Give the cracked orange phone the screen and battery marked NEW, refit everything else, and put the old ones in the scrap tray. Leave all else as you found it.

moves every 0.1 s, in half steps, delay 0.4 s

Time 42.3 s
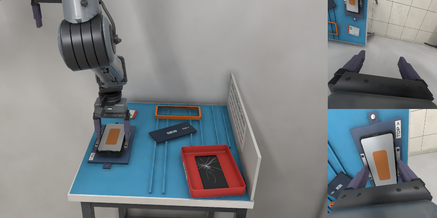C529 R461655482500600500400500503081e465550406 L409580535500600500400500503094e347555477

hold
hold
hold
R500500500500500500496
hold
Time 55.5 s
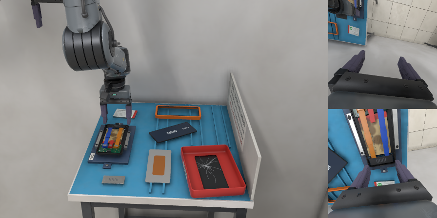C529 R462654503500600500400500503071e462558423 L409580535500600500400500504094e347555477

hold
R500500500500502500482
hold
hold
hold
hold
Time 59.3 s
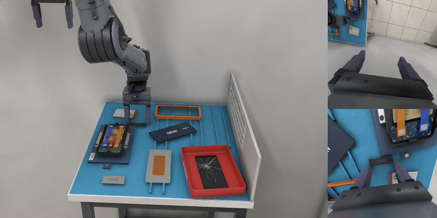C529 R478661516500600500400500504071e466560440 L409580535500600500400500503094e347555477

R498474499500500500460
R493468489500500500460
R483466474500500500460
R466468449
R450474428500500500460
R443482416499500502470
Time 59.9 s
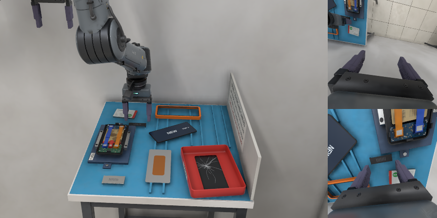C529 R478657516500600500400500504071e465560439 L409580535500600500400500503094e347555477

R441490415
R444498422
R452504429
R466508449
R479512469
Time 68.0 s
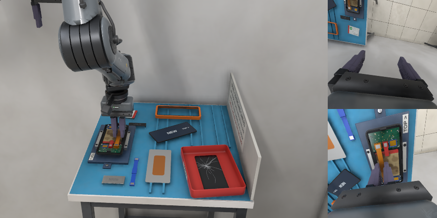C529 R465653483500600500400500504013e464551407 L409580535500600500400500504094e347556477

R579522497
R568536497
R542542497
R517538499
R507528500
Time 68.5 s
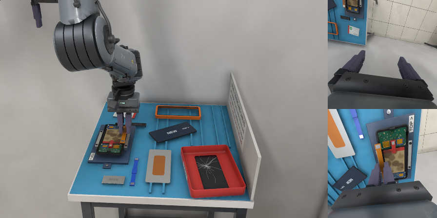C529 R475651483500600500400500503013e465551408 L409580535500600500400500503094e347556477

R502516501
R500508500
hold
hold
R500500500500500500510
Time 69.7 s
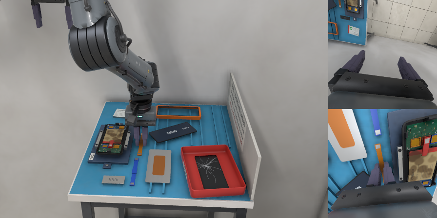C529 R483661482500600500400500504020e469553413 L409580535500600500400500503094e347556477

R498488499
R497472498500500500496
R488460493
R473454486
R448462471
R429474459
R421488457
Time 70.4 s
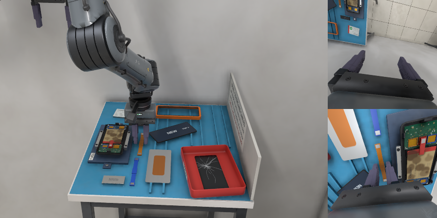C529 R483657482500600500400500503023e467552410 L409580535500600500400500503094e347556477

R428498461
R449508472
R469516481
R485522493
R497522498
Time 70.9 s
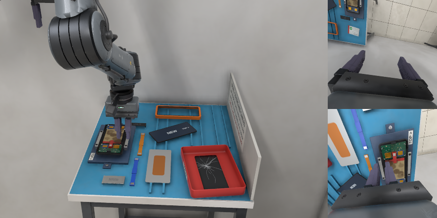C529 R468650474500600500400500504019e463546399 L409580535500600500400500503094e347556477

R501516503
R500510500
R500504500
hold
R500500500500500500481
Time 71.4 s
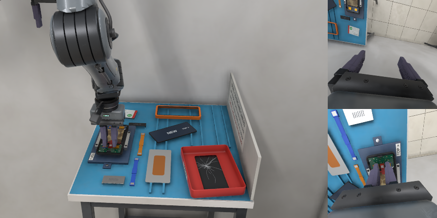C529 R460654469500600500400500503019e465545398 L409580535500600500400500503094e347556477

hold
hold
hold
hold
hold
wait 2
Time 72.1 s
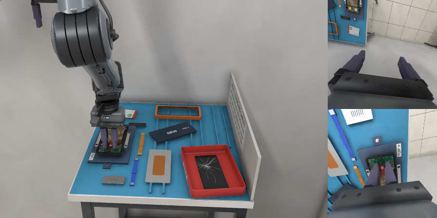C529 R460655469500600500400500504010e465545398 L409580535500600500400500503094e347556477

R500494500
R500488500
R500478500
R499476497
R494480487
R489486472496500500500
R479492443493500500500
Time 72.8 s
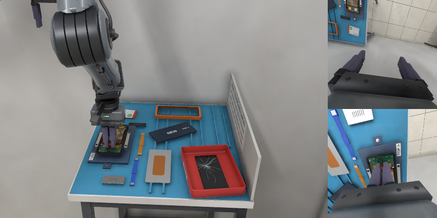C529 R460653469500600500400500503009e465544397 L409580535500600500400500504094e347556477

R470500423493500500500
R468514415490500501500
R471526421490500501500
R478536444493500500500
R487542464
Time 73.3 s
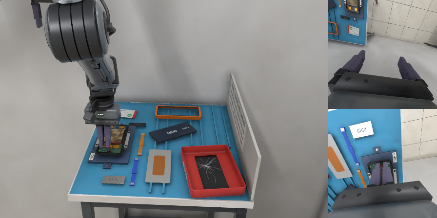C529 R456649458500600496400500504009e465538390 L409580535500600500400500503094e347556477

R494538487
R499530497
R500518500
R500510500
hold
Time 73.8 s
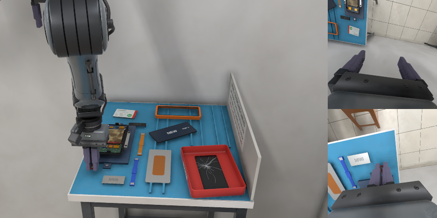C529 R451658444499600490400500504009e465537388 L409580535500600500400500503094e347556477

hold
R500502500500500500510
hold
hold
hold
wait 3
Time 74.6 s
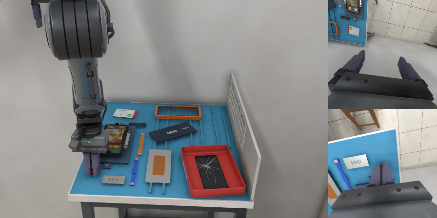C529 R451661444499600491400500504009e465539391 L409580535500600500400500504094e347556477

hold
R502488501
R501474503498500499540
R503466514500500500540
R509464531502500501540
R518464560504500500540
R523470589507500500540
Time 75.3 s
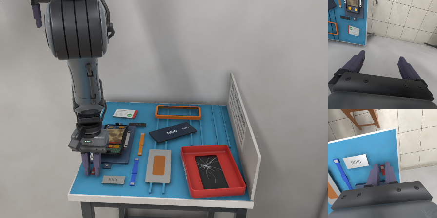C529 R451660444499600491400500504019e465539390 L409580535500600500400500503094e347556477

R527478603507500500535
R526486604507500500500
R525496597507500500500
R523504586505500499500
R516508561505500499500
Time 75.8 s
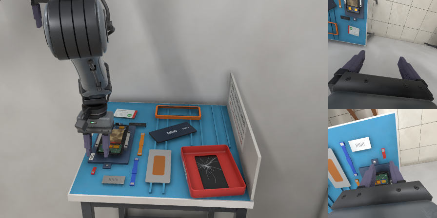C529 R454651457499600494400500503048e465540391 L409580535500600500400500504094e347556477

R510514537
R505522515
R501526505
R500520500
R501510498
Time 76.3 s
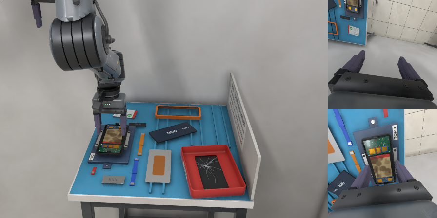C529 R460650482500600500400500503068e462550404 L409580535500600500400500503094e347556477

hold
hold
R500500500500500500485
hold
hold
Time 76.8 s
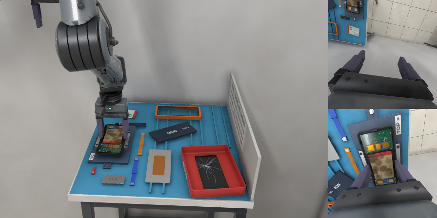C529 R461655484500600500400500503068e463552408 L409580535500600500400500503094e347556477

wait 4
R500500500500500500495
hold
hold
R500496500
R500490500
R500478500
R501470498
R511474493
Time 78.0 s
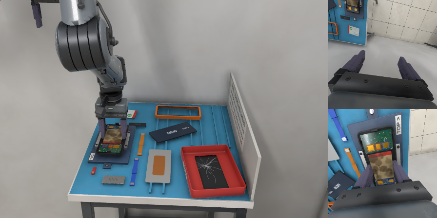C529 R461656484500600500400500503057e463552408 L409580535500600500400500504094e347556477

R527482486
R555488475500498500500
R577494462500496500500
R588498455500494500500
R591500454500494500500
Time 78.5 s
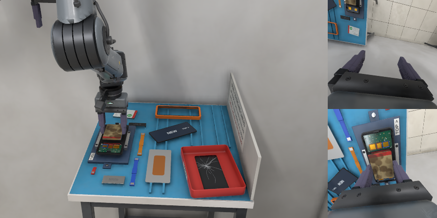C529 R463650483500600500400500503057e461550404 L409580535500600500400500503094e347556477

R592500456500494500500
R592500456
R592500456498496499500
R592500456498494499500
R592500456500494500500
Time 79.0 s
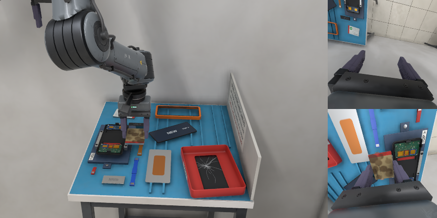C529 R485649472500600500400500499057e464547401 L409580535500600500400500504094e347556477

R592500456500494500500
R592500456
R591500454500496500500
R584502458500494500500
R577506462
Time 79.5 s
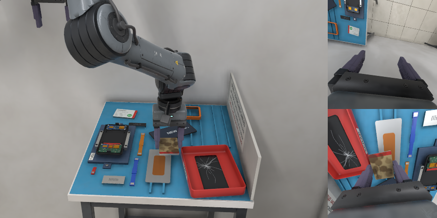C529 R508649461500600500400500494057e473545400 L409580535500600500400500504094e347556477

R555512475501498498500
R533518485
R514528492498498499500
R504534498
R499530502
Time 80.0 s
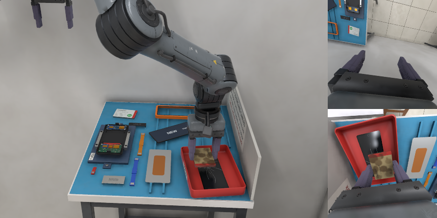C529 R532650449500600500401500490057e486541403 L409580535500600500400500504094e347556477

R498524499
R500516500
R502508501
hold
hold
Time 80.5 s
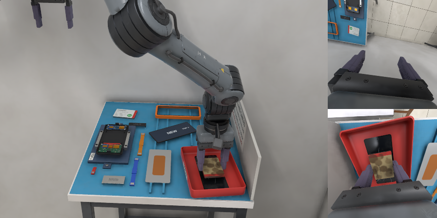C529 R537658447500600500401500489057e490542409 L409580535500600500400500503094e347556477

hold
R498500499500500500511
hold
hold
hold
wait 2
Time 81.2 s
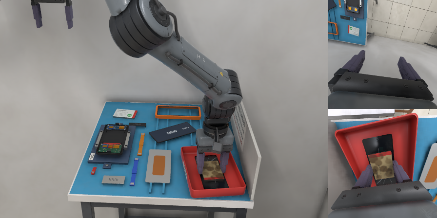C529 R537659447500600500401500489057e490543409 L409580535500600500400500504094e347556477

hold
hold
R500488500
R500476500
R501470498
R499470502502500501503
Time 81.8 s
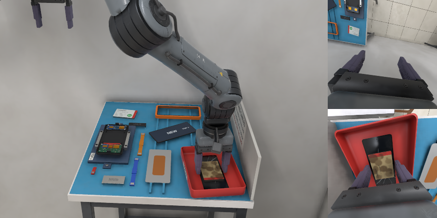C529 R537659447500600500401500489068e490543409 L409580535500600500400500504094e347556477

R491476511502496501500
R481484524500490500500
R464492544500480500500
R448496562500472500500
R440500571500470500500
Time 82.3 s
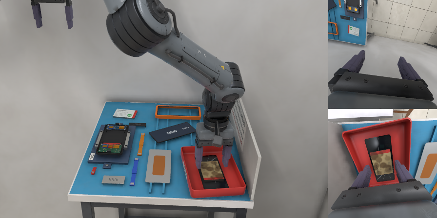C529 R536653447500600500401500489068e489541405 L409580535500600500400500503094e347556477

R438504575500468500500
R439506578500466500500e497520528
R437506577500466500500e496520533
R437506574500468500500e499518537
R438506575500466500500e501518540
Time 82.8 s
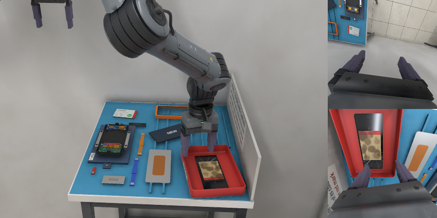C529 R524651462500600500406500466071e488542407 L409580535500600500400500503094e347556477

R438506575499466502500
R438506575500468500500
R438506575502468501500
R437506574502468501500
R439504573500466500500
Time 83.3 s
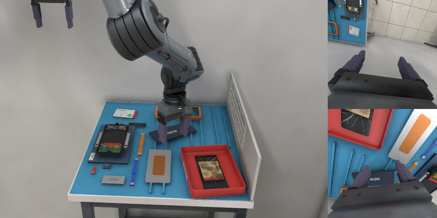C529 R506653483500600500422500437071e488548418 L409580535500600500400500504094e347555477

R438504575500466500500
R438502575500468500500
R437502574500468500500
R437502574500466500500
R439502573500468500500
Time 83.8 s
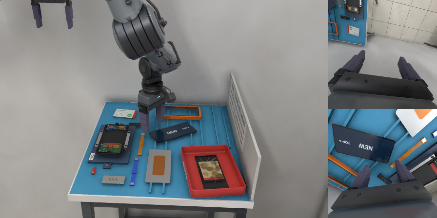C529 R489654504500600500446500416071e487553434 L409580535500600500400500504094e347555477

R447502564500472500500
R457502551499478502500
R472502535499486502500
R483500520500490500500
R493502508
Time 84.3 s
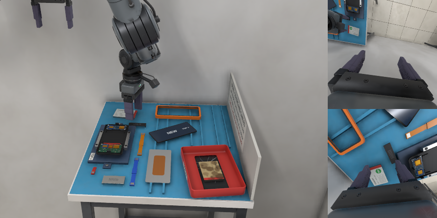C529 R471655524501600500475500403071e483555453 L409580535500600500400500503094e347555477

hold
hold
R500500500
hold
hold
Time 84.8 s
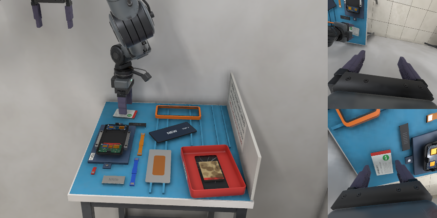C529 R466656531500600499485500401071e481555459 L409580535500600500400500504094e347555477

R498510499
R498520499
R498520499
R499516502
R500512500
R498508499502500501500
hold
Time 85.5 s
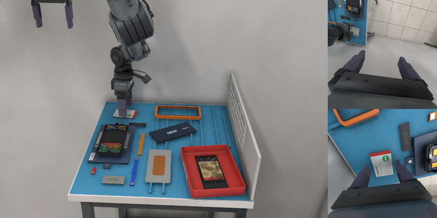C529 R465659531500600500485500401071e480555460 L409580535500600500400500503094e347555477

hold
R502500501500500500482
hold
R500500500
hold
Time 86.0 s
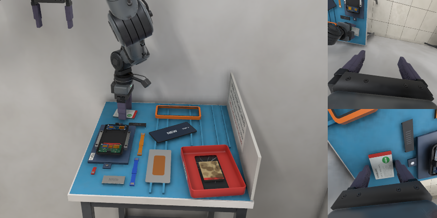C529 R465661531500600500485500401071e480555461 L409580535500600500400500504094e347555477

hold
hold
R500500500500500500495
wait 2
R500486500
R499474497500502500500
R500470488498510499500
R497470475500522500500
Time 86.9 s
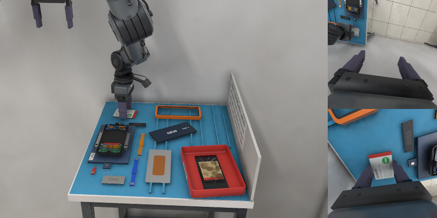C529 R465661531500600500485500401057e480555461 L409580535500600500400500503094e347555477

R491472453500542500500e484512427
R493476430500560500500e471514405
R493482419500570500500
R493486419500572500500
R491492418500574500500
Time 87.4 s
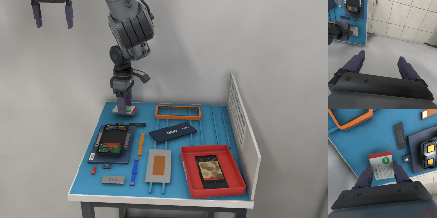C529 R465654527500600501472500404057e479557450 L409580535500600500400500503094e347555477

R491498418500574500500
R491502418500572500500
R492502420500570500500
R493502430500562500500
R494504445500550500500
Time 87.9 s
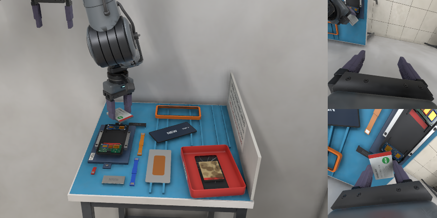C529 R463650504500600500418500443057e469556423 L409580535500600500400500503094e347556477

R496504465501534498500
R499502478501520498500
R499500490500508500500
hold
hold
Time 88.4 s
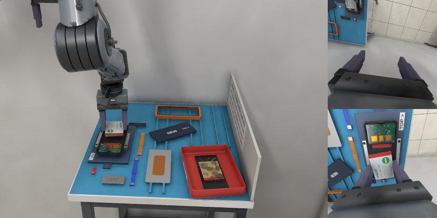C529 R461650485500600501400500498057e461551406 L409580535500600500400500504094e347556477

hold
R500514500
R500526500
R500522500
R500512500
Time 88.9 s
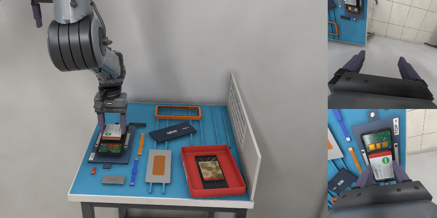C529 R461651484500600501400500504057e460550405 L409580535500600500400500504094e347556477

R500506500
R500504500
hold
hold
R500504500500500500513
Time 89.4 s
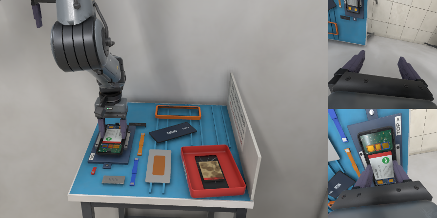C529 R461655483500600501400500503057e461552407 L409580535500600500400500504094e347556477

hold
hold
hold
R497502501
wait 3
R497486501
